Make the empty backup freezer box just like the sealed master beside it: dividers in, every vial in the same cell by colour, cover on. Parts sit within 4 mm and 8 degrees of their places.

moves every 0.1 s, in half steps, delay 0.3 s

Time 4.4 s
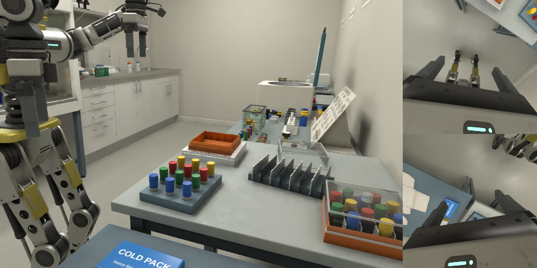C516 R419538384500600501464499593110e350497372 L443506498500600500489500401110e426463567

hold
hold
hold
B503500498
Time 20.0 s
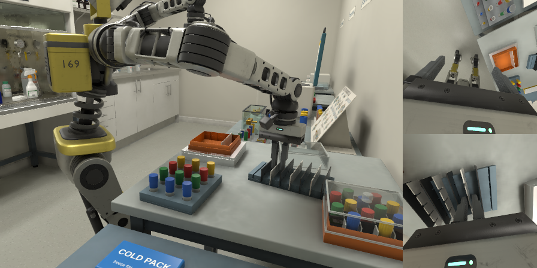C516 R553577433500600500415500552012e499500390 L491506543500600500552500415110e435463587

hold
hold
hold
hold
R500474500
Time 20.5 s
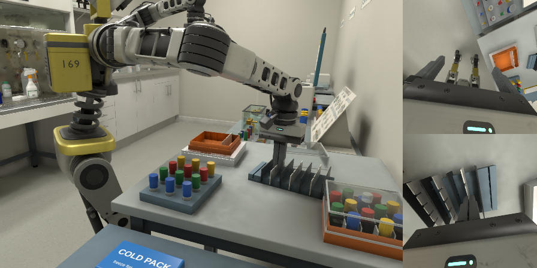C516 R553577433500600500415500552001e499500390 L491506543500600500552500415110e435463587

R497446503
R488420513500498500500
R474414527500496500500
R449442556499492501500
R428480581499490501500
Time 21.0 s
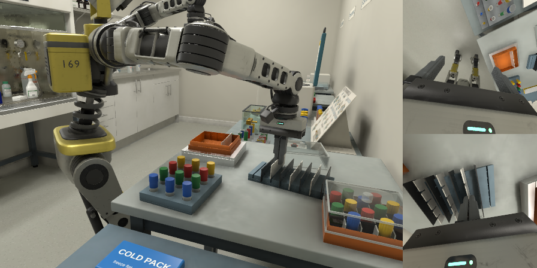C516 R552569434500600500415500552001e498498388 L491506543500600500552500415110e435463587

R420496592499486501500e523492522 Le500502500
R417500592497484503500e533488535
R417500592497484503500
R418504591497486503500
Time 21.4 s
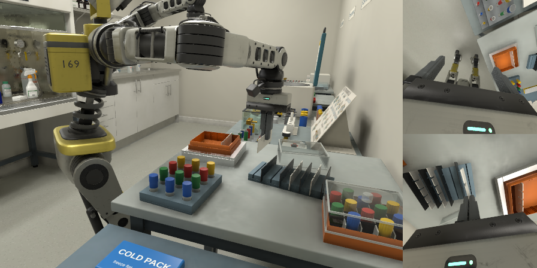C516 R540558448500600499411500546001e500497390 L491506543500600500552500415110e435463587

R428504581499490501500
R442506566500494500500
R458506546
R475506529
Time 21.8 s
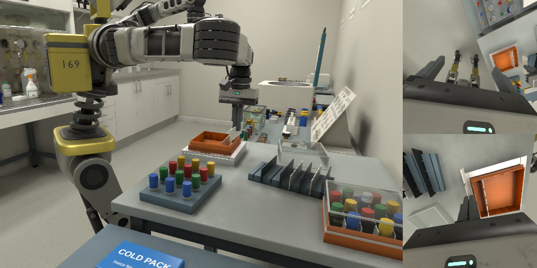C516 R522559468499600496407500536001e509496401 L491506543500600500552500415110e435463587

R490504513
R496502504
hold
hold
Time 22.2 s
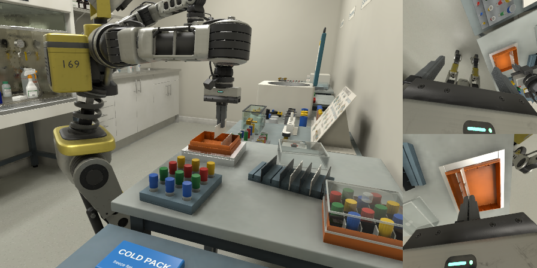C516 R514560477499600496406501534001e513496407 L491506543500600500552500415110e435463587

hold
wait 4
R503510503
R503518506
R501518504e503498506
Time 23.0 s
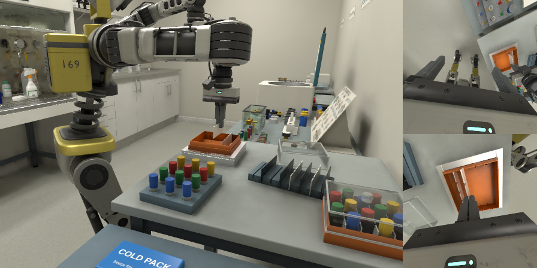C516 R514560477499600497406500534001e513496407 L491506543500600500552500415110e435463587

R501512501
R501506501
R500504503
R500506503503500500500
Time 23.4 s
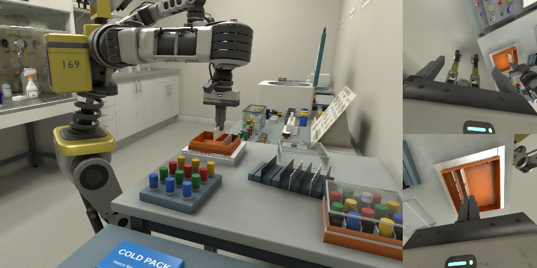C516 R514563478499600497406500534001e514496409 L491506543500600500552500415110e435464587

R500508500504500499500
R499512499504500499500
R500516497503500500500
R500520497
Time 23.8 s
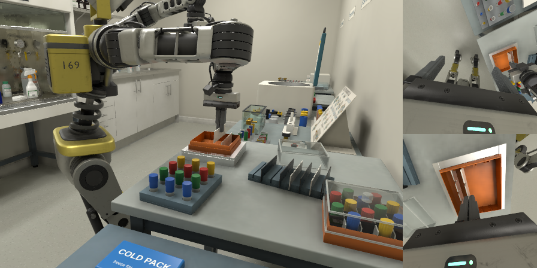C516 R515565478499600498406500534001e513497408 L491506543500600500552500415110e435464587

R500524500
R500522500
R500518500
hold
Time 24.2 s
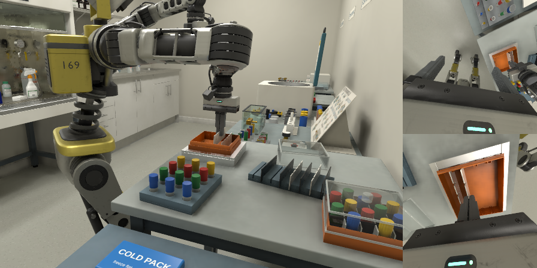C516 R514569478500600500406500534001e513498408 L491506543500600500552500415110e435464587

R500504500
hold
hold
R500500500500500500511
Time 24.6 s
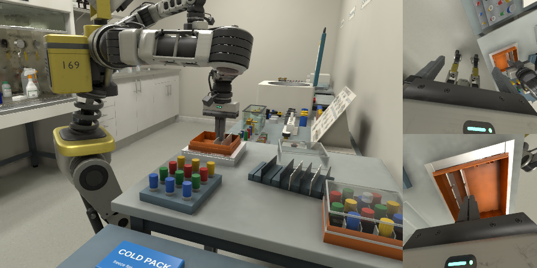C516 R514572478500600500406500534001e513499408 L491506543500600500552500415110e435464587

hold
hold
hold
hold
hold
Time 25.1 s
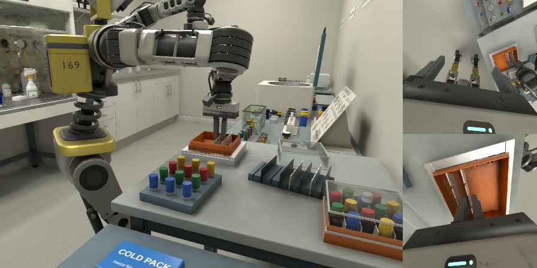C516 R514572478500600500406500534012e513499408 L491506543500600500552500415110e435464587

R501476499
R507456493
R532458467500502500500
R558470440500506500500
R574486424500508500500
R581496419500510500500
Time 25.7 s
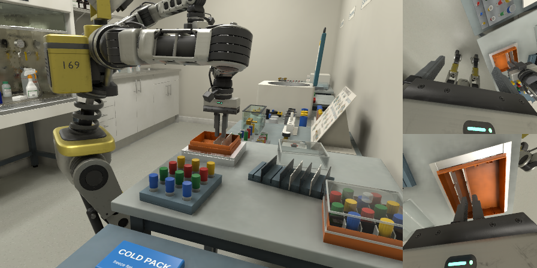C516 R516566476500600500406500534012e511497404 L491506543500600500552500415110e435464587

R582500418500512500500e467500460
R580500416500512500500e473498471
R580502416499512499500e481500479
R582504418499512499500e488502489
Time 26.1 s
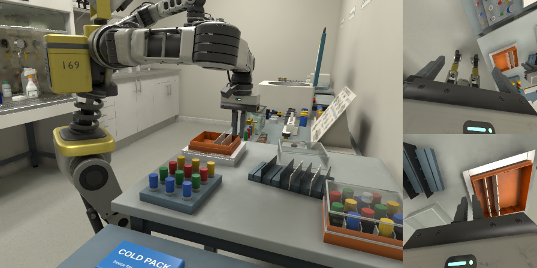C516 R535563457499600500409499542012e503498393 L491506543500600500552500415110e435464587

R581506419499510499500e496500496
R575512422499508499500e503500503
R562522435500506500500
R550528451
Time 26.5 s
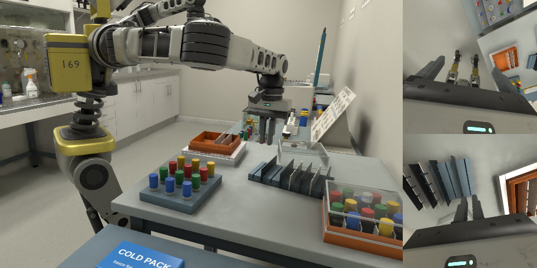C516 R550563440499600500413499549012e500498390 L491506543500600500552500415110e435463587

R531526471
R513520490
R503512497
hold
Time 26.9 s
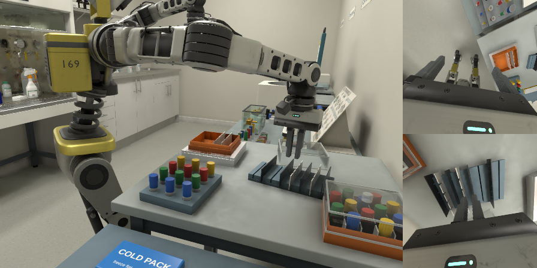C516 R563568427499600500415499552012e502498392 L491506543500600500552500415110e435463587

hold
hold
hold
R501514501
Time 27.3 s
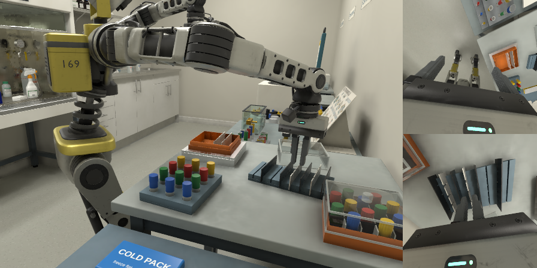C516 R563570426499600500415499552012e502499392 L491506543500600500552500415110e435463587

R501528501
R499530501
R499524501
R500514500
R500506500
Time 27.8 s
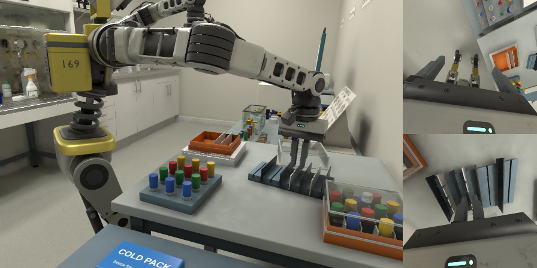C516 R563575426499600500415499552012e503500393 L491506543500600500552500415110e435463587

hold
hold
R500500500500500497488
hold
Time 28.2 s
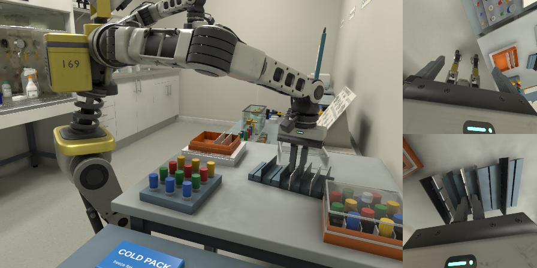C516 R563577426499600500415499552012e503500394 L491506543500600500552500415110e435463587

R500500500500500500500
hold
hold
hold
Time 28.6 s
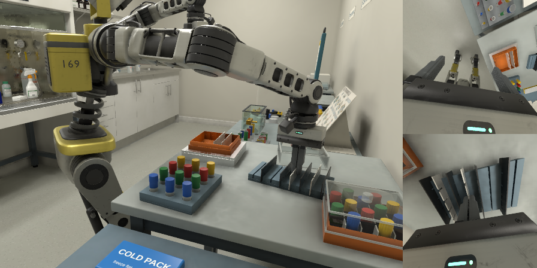C516 R563577426501600500415500552001e503500393 L491506543500600500552500415110e435463587

R500472500
R497442503
R483418514
R465414530500498500500
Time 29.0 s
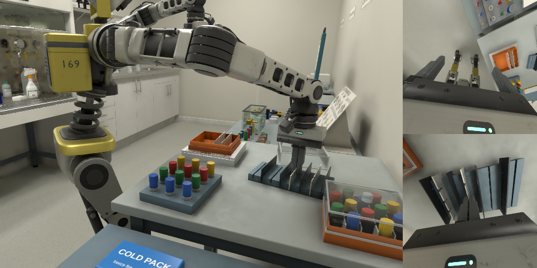C516 R563575426500600500415500552001e503500393 L491506543500600500552500415110e435463587

R440444556499494501500
R418480576497490503500
R408498587497490503500
R405502589499488501500
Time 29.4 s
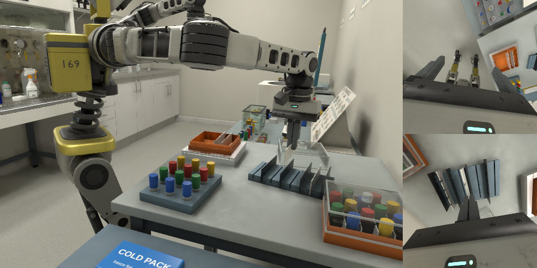C516 R553558436500600499413501549001e499497389 L491506543500600500552500415110e435463587

R403504590499488501500e520492519 Le500502500
R403502590500488503500e527488529
R405502589500488503500
R408504587497490503500
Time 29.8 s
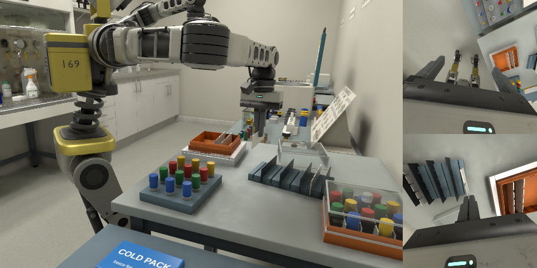C516 R535558453500600498409501542001e501497391 L491506543500600500552500415110e435463587

R417504578499492501500
R428506566
R450506546501498501500
R471506527e515494528
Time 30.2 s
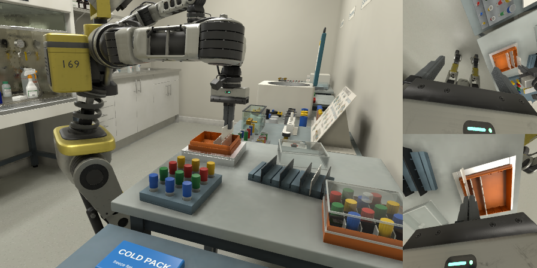C516 R514559474500600496406501535001e510495403 L491506543500600500552500415110e435463587

R488506513
R496502504
hold
hold
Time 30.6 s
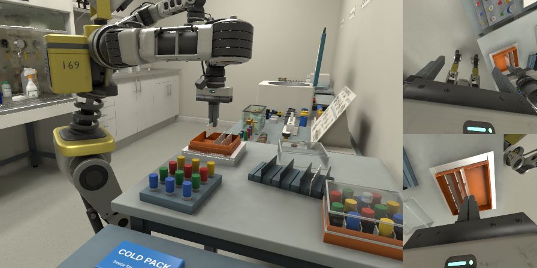C516 R508560479500600497406501534001e514495410 L491506543500600500552500415110e435464587

hold
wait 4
R500510503
R500520506
R501520504
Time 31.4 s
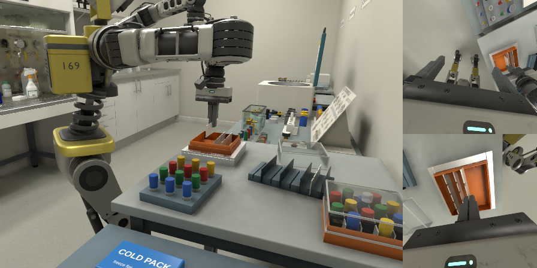C516 R508560480499600497406500534001e514495410 L491506543500600500552500415110e435464587

R501512501
R501506501
R500504503
R500506503503500500500
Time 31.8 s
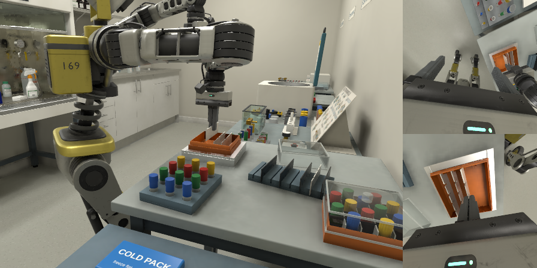C516 R508564480499600497406500534001e515496411 L491506543500600500552500415110e435464587

R500508500504500499500
R499510499504500499500
R499514499503500500500
R499520499503500500500
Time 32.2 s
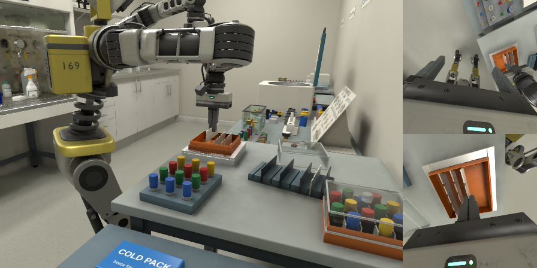C516 R508565480500600499406500534001e515497411 L491506543500600500552500415110e435464587

R500526500
R500524500
R500518500
R500510500
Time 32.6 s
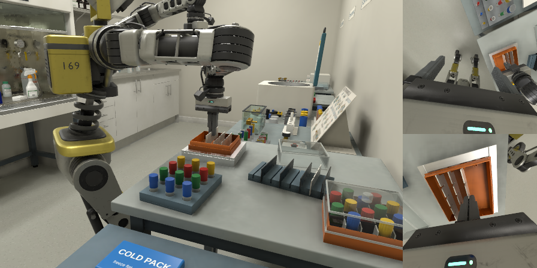C516 R508569480500600500406500534001e514499410 L491506543500600500552500415110e435464587

hold
hold
R500502500500500500511
hold
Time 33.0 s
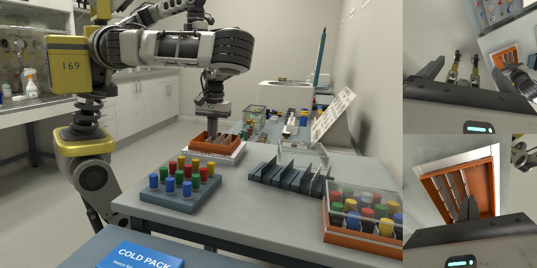C516 R508572480500600500406500534001e515500410 L491506543500600500552500415110e435464587

hold
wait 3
R501474499
R510450493
R538456467500502500500
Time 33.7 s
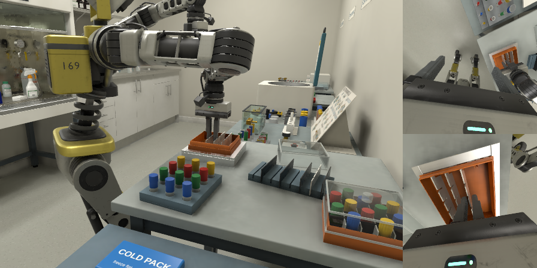C516 R508572480500600500406500534012e515500410 L491506543500600500552500415110e435464587

R568474438500504500500
R585488423499506501500
R590496421500508500500
R589500419500510500500
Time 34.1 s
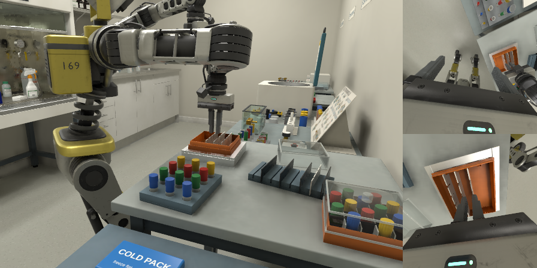C516 R514564475500600500406500535012e509498402 L491506543500600500552500415110e435464587

R590500418499510499500
R592500419499510499500
R589500419499510499500
R589502419499510499500e497494497 Le500500500
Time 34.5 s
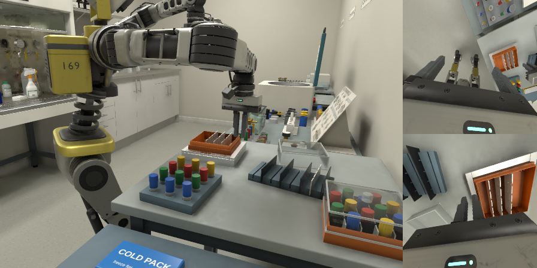C516 R536563455500600500409500542012e502499392 L491506543500600500552500415110e435464587

R590502421499510499500
R590504421500508500500
R586512422500506500500
R575520436
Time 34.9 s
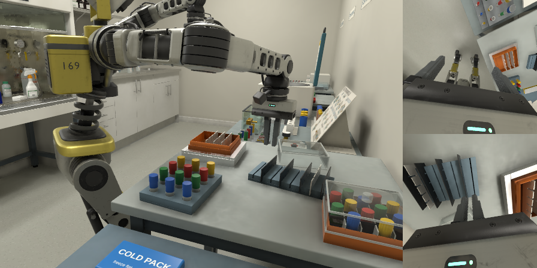C516 R556563436500600500413500549012e501498391 L491506543500600500552500415110e435464587

R557526452
R535526472
R517524488499500499500
R506514497
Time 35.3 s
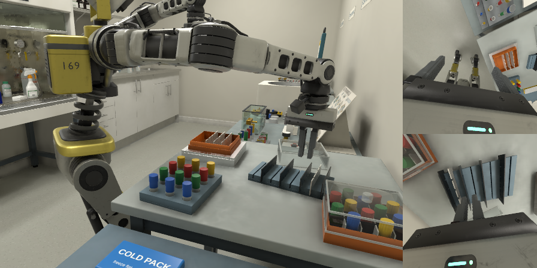C516 R571566423499600501414499552012e506499397 L491506543500600500552500415110e435464587

R503504500
hold
hold
hold
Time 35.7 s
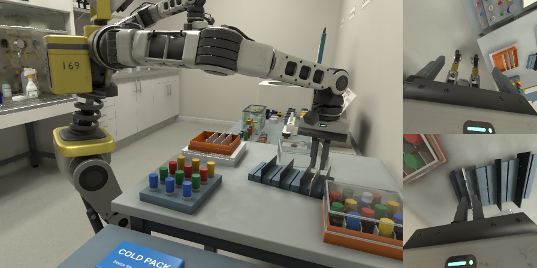C516 R574570420500600500414500552012e507500398 L491506543500600500552500415110e435464587

R499514501
R499528501
R500530500
R500524500
R500514500
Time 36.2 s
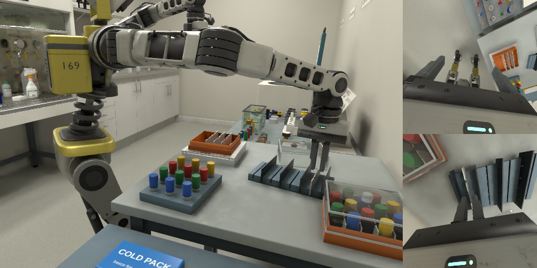C516 R574574420500600500414500552012e507501399 L491506543500600500552500415110e435464587

R500506500
R500502500
hold
R500500500500500500488
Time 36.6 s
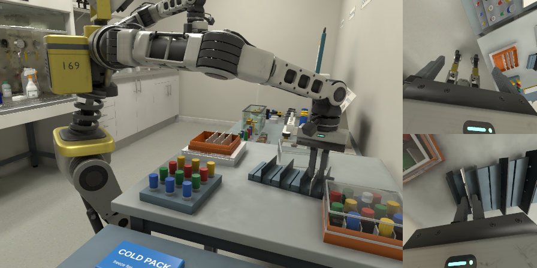C516 R574577420500600500414500552012e508502400 L491506543500600500552500415110e435464587

hold
hold
hold
hold
hold
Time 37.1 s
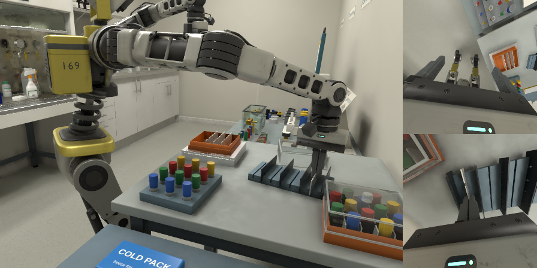C516 R574577420500600500414500552001e508502400 L491506543500600500552500415110e435464587

R500476500
R499448501
R489422509
R474412522
R447440543500498500500
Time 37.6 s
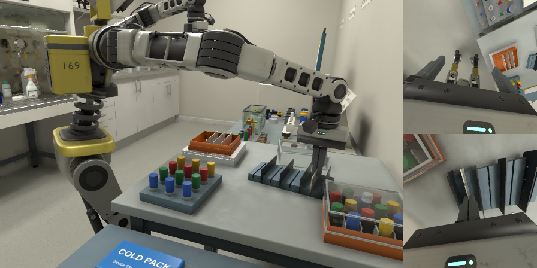C516 R574569420500600500414500552001e507501398 L491506543500600500552500415110e435464587

R422478567499494501500
R411496575499492501500
R408500578499492501500e486494486 Le500500500
R407502577499492501500
